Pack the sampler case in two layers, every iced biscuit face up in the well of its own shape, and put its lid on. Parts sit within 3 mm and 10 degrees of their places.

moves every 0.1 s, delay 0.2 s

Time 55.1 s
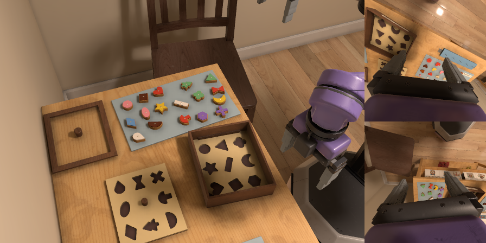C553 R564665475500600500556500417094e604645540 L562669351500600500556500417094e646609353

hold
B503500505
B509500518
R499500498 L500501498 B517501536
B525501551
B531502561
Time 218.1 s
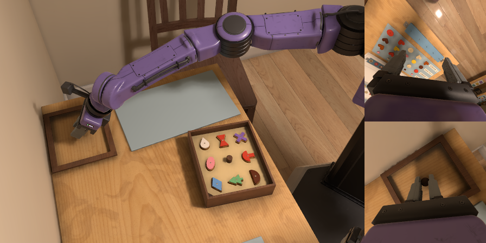C553 R424716407443582503505500600021e531657439 L579669298500600500581500441094e657609328

R501467500
R500470501
R500480500
hold
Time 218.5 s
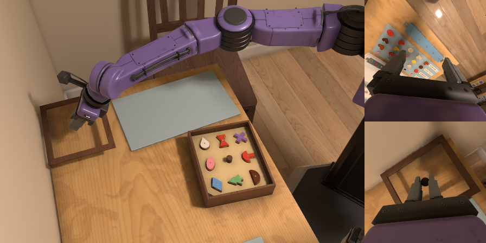C553 R425706407443582503505500600021e531654441 L579669298500600500581500441094e657609328

hold
R500499500
hold
R502498500
R508494498
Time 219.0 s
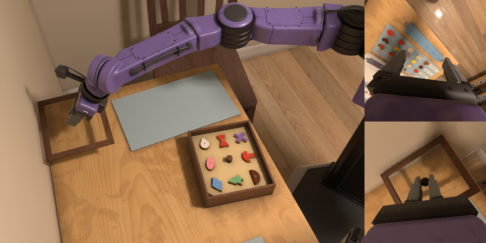C553 R424703407443582503505500600021e531652442 L579669298500600500581500441094e657609328

R515490496500501501500
R527490494
R538493492500502500500
R549497489
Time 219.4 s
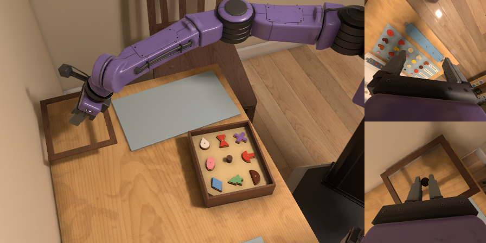C553 R428700406442582504506500600021e532651446 L579669298500600500581500441094e657609328

R557499486500502499500
R562500485500502499500
R563500484500502499500
R563500485500502499500
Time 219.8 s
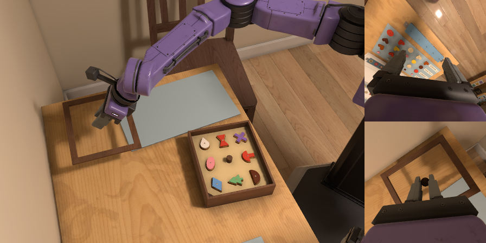C553 R446699402442581505508500600021e535650459 L579669298500600500581500441094e657609328

R563500485
R563500485500502499500
R563500484
R563500484501502499500
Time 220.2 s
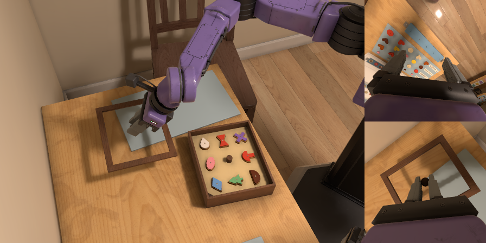C553 R470699396442581505510501599021e538650468 L579669298500600500581500441094e657609328

R562500485501502499500
R562500485
R563501485500502499500e494500490
R563502485e493500484
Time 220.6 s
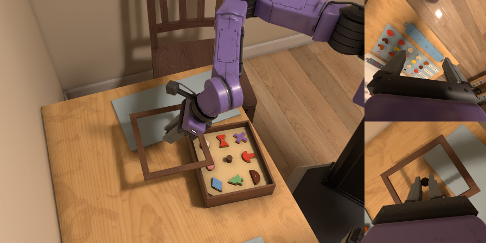C553 R493699391443582507513500599021e539651470 L579669298500600500581500441094e657609328

R562503484501502500500e490499478
R557504486501502500500
R550506487
R537507491500502499500
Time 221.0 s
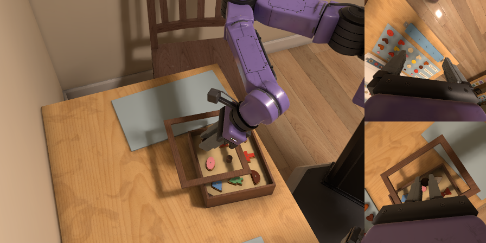C553 R516700385443582508515500599021e537650465 L579669298500600500581500441094e657609328

R525506494
R513504497
hold
hold
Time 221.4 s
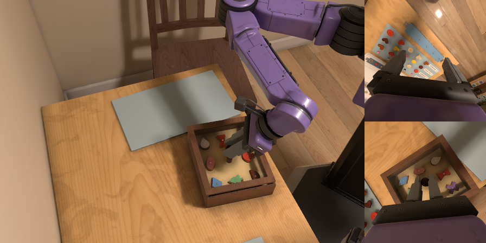C553 R529702382443582509517500599021e534649457 L579669298500600500581500441094e657609328

hold
R500501500
R500503500
R500504501
R500505500
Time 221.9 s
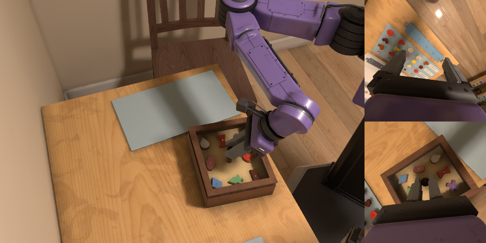C553 R529703382444582510517500599021e534649456 L579669298500600500581500441094e657609328

R500505500
R500506500
hold
hold
